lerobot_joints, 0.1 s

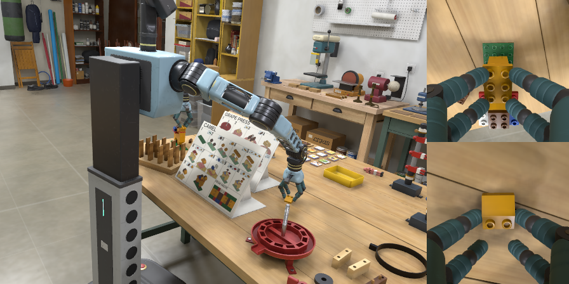R joints 46 67 -82 67 88 -46 -98, 445 -500 804, 14 2 -99, -14 99 0, 28, tips 19 -21 131, 19 23 132, -19 19 131, -19 -19 131. L joints 68 44 -84 81 76 -78 6, 527 244 929, 0 0 -100, -85 53 0, 18, tips 19 18 130, 19 -16 130, -19 -17 130, -19 16 129. Torso joints 808. Base. Camera -874 -1072 1501, 75 58 -33, 63 -77 7
{"right_j1.pos": 45.8, "right_j2.pos": 66.7, "right_j3.pos": -81.5, "right_j4.pos": 67.2, "right_j5.pos": 87.8, "right_j6.pos": -45.6, "right_j7.pos": -98.4, "right_grip.pos": 25, "right_thumb_x.pos": 18.7, "right_thumb_y.pos": -21.3, "right_thumb_z.pos": 131.4, "right_index_x.pos": 18.6, "right_index_y.pos": 22.7, "right_index_z.pos": 131.9, "right_middle_x.pos": -18.6, "right_middle_y.pos": 18.8, "right_middle_z.pos": 130.9, "right_ring_x.pos": -18.6, "right_ring_y.pos": -18.8, "right_ring_z.pos": 131.4, "left_j1.pos": 68.1, "left_j2.pos": 43.9, "left_j3.pos": -83.9, "left_j4.pos": 81.2, "left_j5.pos": 75.7, "left_j6.pos": -78.2, "left_j7.pos": 5.8, "left_grip.pos": 16, "left_thumb_x.pos": 18.7, "left_thumb_y.pos": 18.3, "left_thumb_z.pos": 130.0, "left_index_x.pos": 18.6, "left_index_y.pos": -16.3, "left_index_z.pos": 129.7, "left_middle_x.pos": -18.6, "left_middle_y.pos": -16.7, "left_middle_z.pos": 129.6, "left_ring_x.pos": -18.6, "left_ring_y.pos": 16.1, "left_ring_z.pos": 129.5, "t1.pos": 807.7, "forward.pos": 0.0, "left.pos": 0.0, "turn_left.pos": 0.0}

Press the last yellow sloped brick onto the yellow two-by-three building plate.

{"right_j1.pos": 45.7, "right_j2.pos": 66.9, "right_j3.pos": -81.5, "right_j4.pos": 67.5, "right_j5.pos": 87.8, "right_j6.pos": -45.4, "right_j7.pos": -98.3, "right_grip.pos": 10, "right_thumb_x.pos": 18.7, "right_thumb_y.pos": -4.5, "right_thumb_z.pos": 123.8, "right_index_x.pos": 18.6, "right_index_y.pos": -5.8, "right_index_z.pos": 117.8, "right_middle_x.pos": -18.6, "right_middle_y.pos": -5.0, "right_middle_z.pos": 118.4, "right_ring_x.pos": -18.6, "right_ring_y.pos": 5.9, "right_ring_z.pos": 117.9, "left_j1.pos": 68.2, "left_j2.pos": 44.4, "left_j3.pos": -83.7, "left_j4.pos": 81.9, "left_j5.pos": 75.8, "left_j6.pos": -78.4, "left_j7.pos": 6.0, "left_grip.pos": 45, "left_thumb_x.pos": 18.7, "left_thumb_y.pos": 32.1, "left_thumb_z.pos": 131.4, "left_index_x.pos": 18.6, "left_index_y.pos": -32.7, "left_index_z.pos": 131.3, "left_middle_x.pos": -18.6, "left_middle_y.pos": -31.4, "left_middle_z.pos": 131.2, "left_ring_x.pos": -18.6, "left_ring_y.pos": 32.4, "left_ring_z.pos": 131.2, "t1.pos": 807.8, "forward.pos": 0.0, "left.pos": 0.0, "turn_left.pos": 0.0}
